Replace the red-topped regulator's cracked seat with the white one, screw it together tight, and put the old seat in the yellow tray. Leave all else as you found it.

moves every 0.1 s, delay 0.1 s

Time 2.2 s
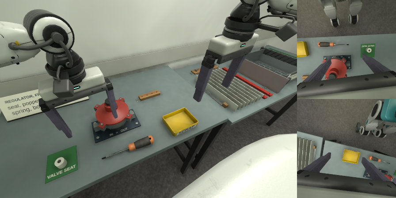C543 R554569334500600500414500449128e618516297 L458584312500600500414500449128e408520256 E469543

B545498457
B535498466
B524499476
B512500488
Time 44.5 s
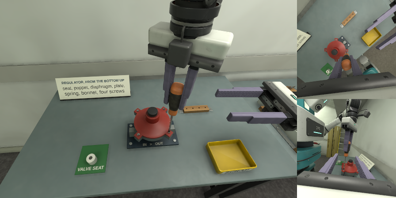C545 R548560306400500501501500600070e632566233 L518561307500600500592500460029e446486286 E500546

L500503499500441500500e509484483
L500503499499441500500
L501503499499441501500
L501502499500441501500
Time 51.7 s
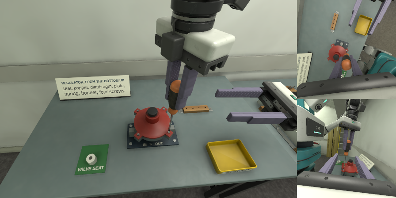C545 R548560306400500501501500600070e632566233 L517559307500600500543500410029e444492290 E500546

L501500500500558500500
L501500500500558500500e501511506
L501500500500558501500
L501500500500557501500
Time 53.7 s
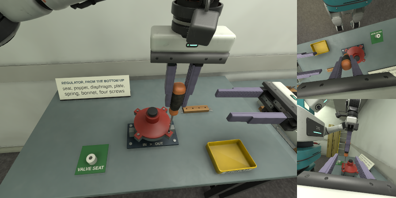C545 R548560306400500501501500600070e632566233 L518561307500600500400500492029e444506297 E500546

L499503500500441500500
L499503500500441500500
L499503500499440500500e499485493
L499503500499440500500
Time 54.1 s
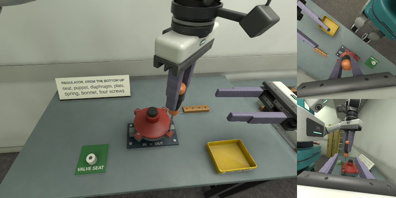C545 R548560306400500501501500600070e632566233 L518561307500600501443501418029e444501295 E500546

L499503499500441500500
L500503499500441501500
L500503499499441501500
L499503499499441500500
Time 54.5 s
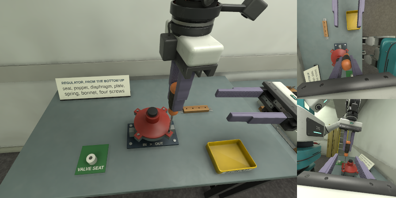C545 R548560306400500501501500600070e632566233 L518561307500600500527500404029e444494292 E500546

L499503499500441500500e502483488
L500503499500441500500
L500503499500441501500
L500503499499441501500
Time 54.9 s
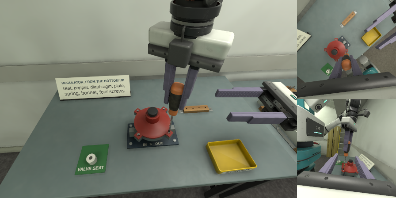C545 R548560306400500501501500600070e632566233 L518561307500600500595500470029e446486286 E500546

L500503499499441500500
L500503499500441500500e509483483
L501503499500441500500
L501503500500441501500
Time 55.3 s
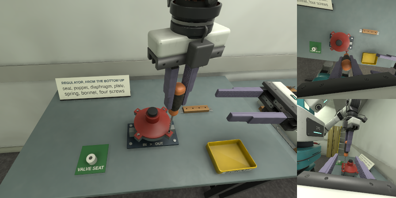C545 R548560306400500501501500600070e632566233 L518561306501600500589499545029e448481281 E500546

L501502500499444500500
L500499500500463500500
L500496500500484500500
L500495500500497500500
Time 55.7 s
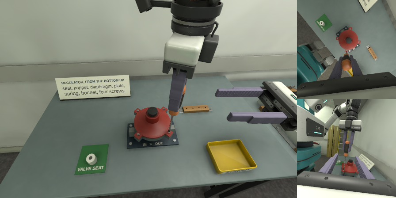C545 R548560306400500501501500600070e632566233 L518561306500600500535500593029e452476274 E500546

L500496500500506500500
L500496502500526500500
L501495503500547500500
L501496506500556500500
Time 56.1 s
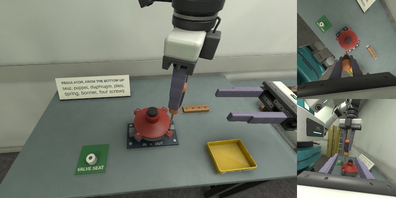C545 R548560306400500501501500600070e632566233 L518558307500600500557500582029e450478278 E500546

L501498509500558500500
L502498511500558500500e498516516
L502499512500558500500e499516514
L501499514500558500500e500518515
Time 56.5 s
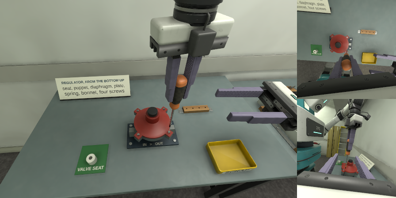C546 R548560306400500501501500600070e632566233 L519557310500600500598500519029e449484283 E500546

L500500516500558500500e500518514
L500500516500558499500e500517512
L500500515500558499500
L499500516501558500500
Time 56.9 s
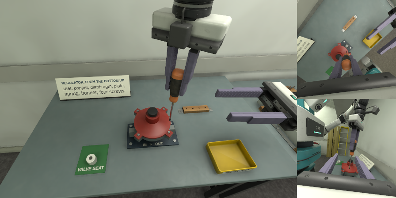C546 R548561306400500501501500600070e632566233 L519557317500600499577500436029e449492290 E500546

L499501516501558500500
L499501516500558500500
L498501515500559500500
L497501514500559500500
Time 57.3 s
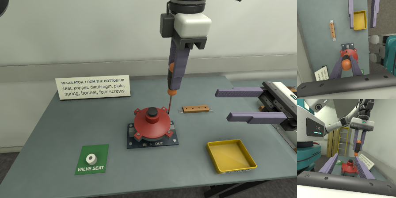C545 R548560306400500501501500600070e632566233 L518558325500600500489500401029e450501295 E500546

L497501514500558500500
L497502512500558500500e503507503
L497503510501558500500
L497503507501558500500
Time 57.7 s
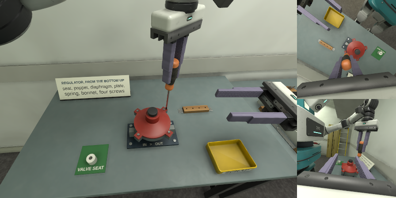C546 R548560306400500501501500600070e632566233 L517558330500600499422500437029e451504296 E500546

L497502505500559500500
L499503503500559500500
L500503501500554500500
L500502499500533501500
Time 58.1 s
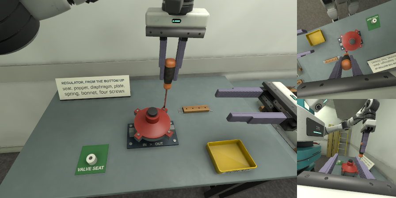C546 R548561306400500501501500600070e632566233 L516560332500600500402500521029e451508298 E500546

L500502499501512500500
L500504500
L500506500500500500500
L500505500
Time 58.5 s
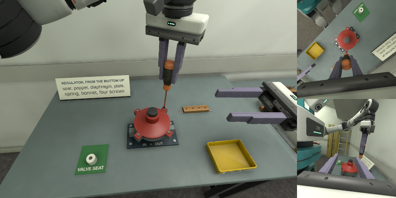C545 R548561306400500501501500600070e632566233 L516561332500600501413500549029e450509298 E500546

hold
hold
hold
L500504501499475500500
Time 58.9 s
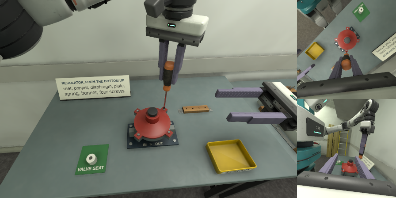C545 R548561306400500501501500600070e632566233 L516562332500600501413500549029e451510298 E500546

L500505501499450500500
L500505500500442500500
L500504500500442500500e499492497
L499504501500442500500
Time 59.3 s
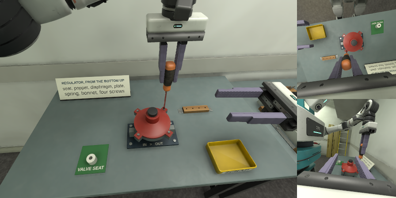C545 R548561306400500501501500600070e632566233 L516562332500600501402500482029e451509298 E500546

L499504500500441500500
L499504500500441500500
L499504500499441500500
L499504500499441500500
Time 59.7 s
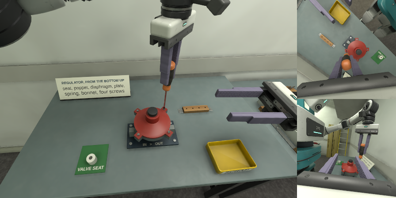C545 R548560306400500501501500600070e632566233 L516562332500600500451501413029e450505297 E500546

L500504500499441501500
L500503499500442501500
L500503499500442501500
L499502499500441500500e501489495
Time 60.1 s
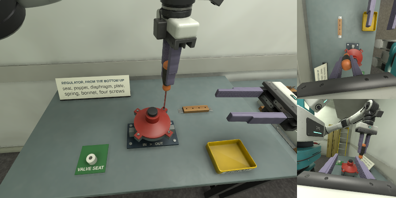C545 R548560306400500501501500600070e632566233 L516562332500600500536500407029e451503295 E500546

L500502499499441500500
L500502499500441500500
L501502499500442501500
L501502499499442500500
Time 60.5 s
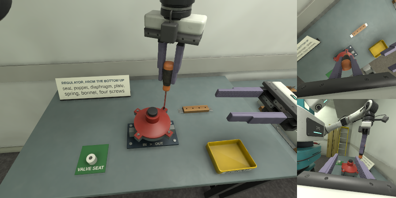C545 R548560306400500501501500600070e632566233 L516561332501600500595500469029e451498293 E500546

L500502499499441500500
L501502499500441500500
L501502499500442501500
L501502500499442501500e508490492
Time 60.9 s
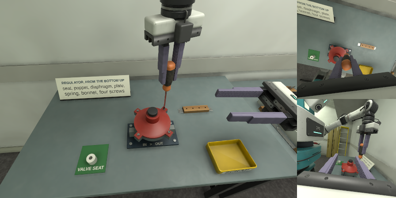C545 R548560306400500501501500600070e632566233 L516561332501600500584499554029e452495291 E500546

L501502500499445500500
L501498499500466500500
L501494499500492500500
L500494500500522500500
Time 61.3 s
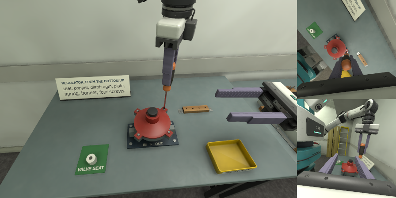C546 R548561306400500501501500600070e632566233 L516561332500600500537500593029e454491288 E500546

L499498500500546500500
L499500500500556500500
L499500500500558500500
L499500500500558500500
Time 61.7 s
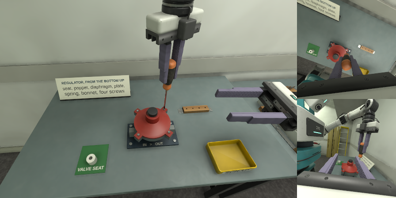C546 R548561306400500501501500600070e632566233 L516560331500600500587500549029e453494290 E500546

L500500500500558500500
L500499501500558500500
L500500501500558500500e499506503
L499500501500558500500
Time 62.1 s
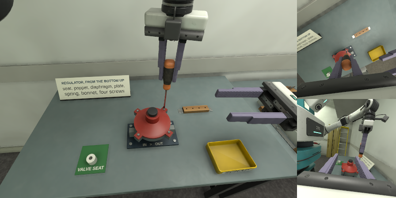C546 R548561306400500501501500600070e632566233 L516560332500600500593500463029e452498293 E500546

L499500500500558500500
L500500501500558500500
L500500501500558500500
L501500501500558500500
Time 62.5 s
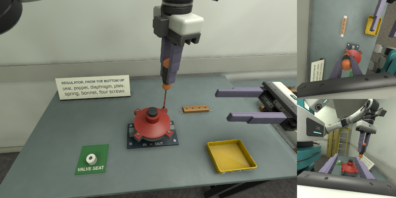C545 R548560306400500501501500600070e632566233 L515560332500600500531500405029e451501295 E500546

L500500500500558500500
L501500500500558500500
L501500500500558500500
L501500500500558500500
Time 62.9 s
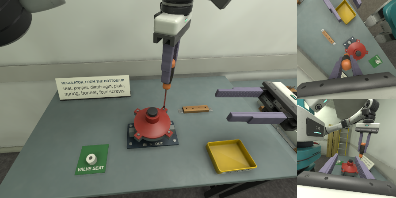C545 R548560306400500501501500600070e632566233 L516560332500600500446500416029e451505296 E500546

L500499500500557500500e501502501
L500500500500557500500
L501500500500558500500
L501501499500558501500
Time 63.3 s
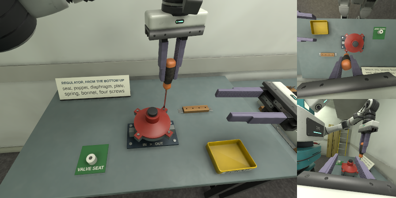C545 R548560306400500501501500600070e632566233 L516560332500600500401500487029e451507297 E500546

L501501499500554500500
L500504500500534500500
L500507500500512500500
L500505500
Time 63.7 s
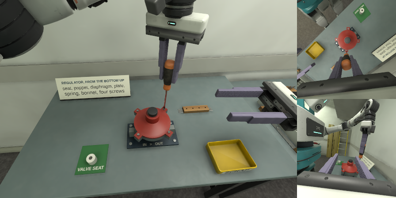C545 R548560306400500501501500600070e632566233 L516561332500600500413500548029e451509298 E500546

hold
hold
L500502500500475500500
L500502501500451500500
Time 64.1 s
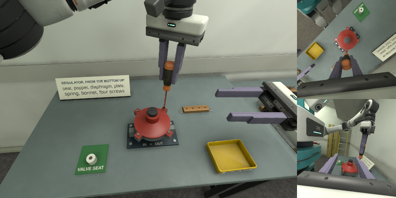C545 R548560306400500501501500600070e632566233 L516561332500600500407500536029e451509298 E500546

L499503501500442500500
L499503501500441500500
L499503500500441500500e499492497
L499503500500441500500
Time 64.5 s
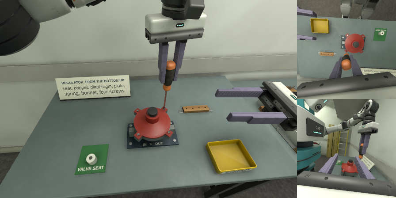C545 R548560306400500501501500600070e632566233 L516561332500600500408500462029e451508298 E500546

L499503500500441500500
L499503500499441500500
L499503500499441500500
L500503499500441501500
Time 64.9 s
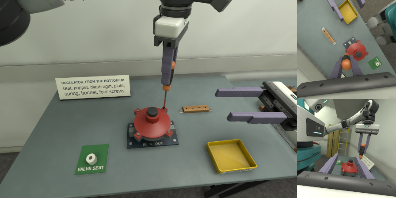C545 R548560306400500501501500600070e632566233 L516561332501600500481500402029e450504296 E500546

L500502499500440501500
L500502499499440500500
L499502499499441500500e501490496
L500503499500441500500
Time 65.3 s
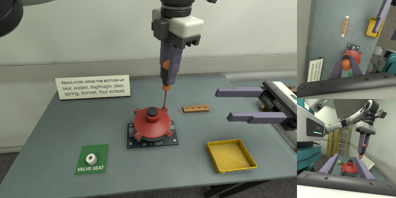C545 R548560306400500501501500600070e632566233 L515561332500600500556500417029e450502295 E500546

L501502498500441501500
L501502499499442501500
L500502499499442500500
L500503499499441500500
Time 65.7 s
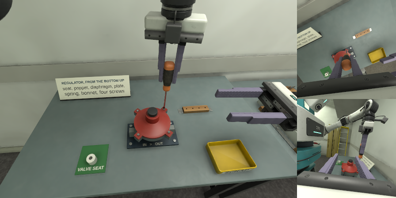C545 R548561306400500501501500600070e632566233 L516562332500600500600500490029e451498293 E500546

L501503499499441500500
L501502499499441500500e506490493
L501503499499441500500
L501502500500446501500
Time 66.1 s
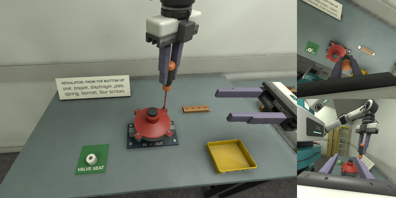C545 R548561306400500501501500600070e632566233 L516561332501600500570499571029e452494291 E500546

L501498500500466501500
L501495500499491500500
L500494500500522500500
L499497499500546500500
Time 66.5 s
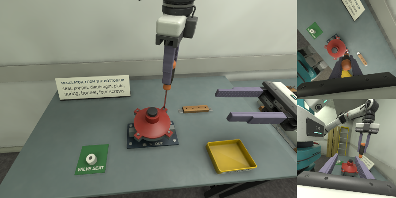C546 R548560306400500501501500600070e632566233 L516560332500600500542500591029e454492288 E500546

L499499500500556500500
L499500500500558500500
L499500500500558500500
L499500500500558500500
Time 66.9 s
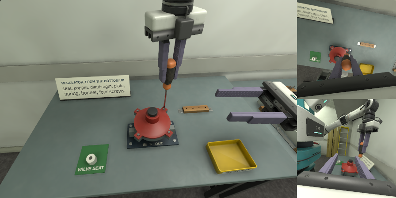C546 R548560306400500501501500600070e632566233 L516560331500600500596500528029e452495291 E500546

L500500501500558500500e498506504
L500500501500558500500
L500500501500558500500
L499500501500558500500
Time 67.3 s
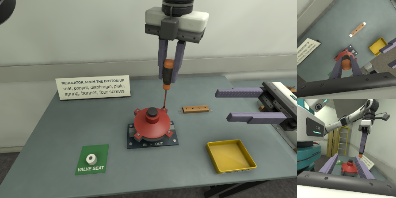C545 R548561306400500501501500600070e632566233 L516560332500600500583500444029e452499293 E500546

L499500501500558500500
L500500500500558500500
L501500500500558500500
L501500501499558500500
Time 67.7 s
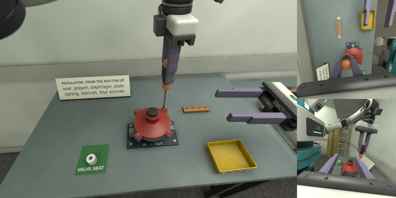C545 R548561306400500501501500600070e632566233 L515560332500600500509500400029e451503295 E500546

L501500501499557500500
L501500500500557500500e501503501
L501499500501558500500
L500499500500558500500
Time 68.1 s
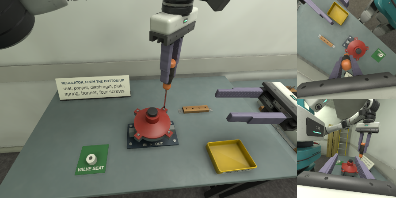C546 R548561306400500501501500600070e632566233 L516560332500600500429500429029e451505296 E500546

L500500500500558500500
L501501500500558500500
L501500499500558500500
L501502499500554500500
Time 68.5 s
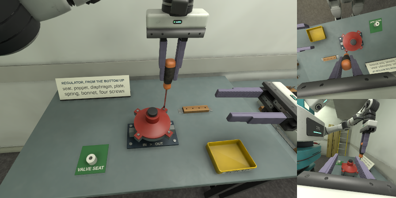C546 R548561306400500501501500600070e632566233 L516560332500600500400500510029e451508298 E500546

L500505499500534500500
L500506500
L500504500
L500503500500500500500
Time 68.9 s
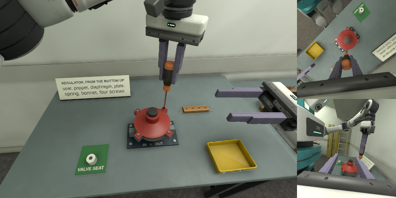C545 R548561306400500501501500600070e632566233 L516562332500600500413500549029e451510298 E500546

hold
hold
L500503500500475500500
L500503501500451500500
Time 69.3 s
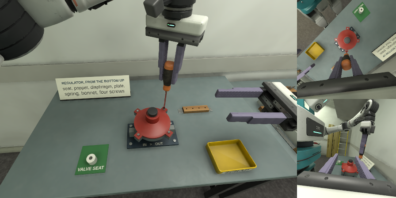C545 R548561306400500501501500600070e632566233 L516562332500600500411500545029e451510299 E500546

L500503501500442500500
L499503501500441500500e501493498
L499503501500441500500
L499503500500441500500
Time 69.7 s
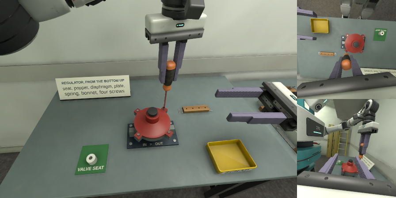C545 R548561306400500501501500600070e632566233 L516561332500600500408500462029e451508298 E500546

L499503500500441500500
L499503500499441500500
L499503500499441500500
L500503499500441501500e501491496
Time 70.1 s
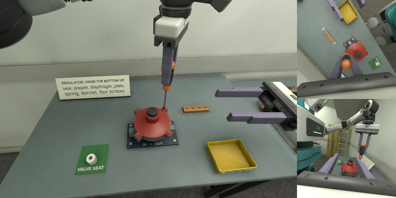C545 R548560306400500501501500600070e632566233 L516561332501600500482500402029e450505297 E500546

L500503499500441501500
L500503499499441500500
L499503499499440500500
L500502499499440500500
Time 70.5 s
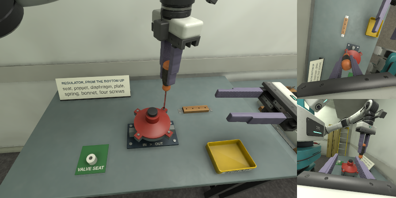C545 R548561306400500501501500600070e632567233 L516562332500600500555500417029e450502295 E500546

L500503499500441501500
L501503499500441501500e504491494
L501503499499441500500
L501503499499441500500
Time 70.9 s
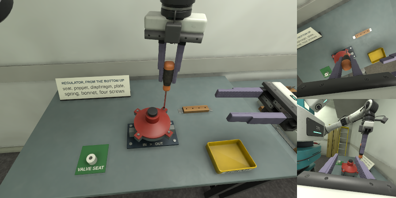C545 R548561306400500501501500600070e632566233 L516561332500600500600500490029e451499294 E500546

L501503499499441500500
L501503499500441500500e506489493
L501503500500441500500
L501502500499445500500
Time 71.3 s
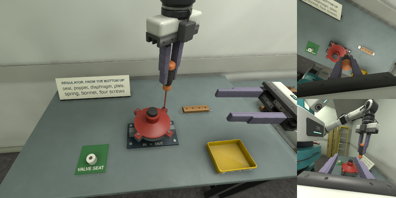C545 R548560306400500501501500600070e632566233 L516561332501600501571499571029e452494291 E500546

L501498500499465500500
L501495500500491500500
L500494499500522500500
L499497499500546500500
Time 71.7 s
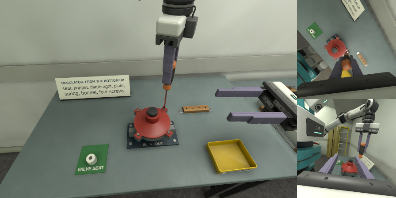C546 R548560306400500501501500600070e632566233 L516560332500600500543500590029e454492289 E500546

L499500501500556500500
L499500501500558500500
L499499500500558500500
L499500500500557500500
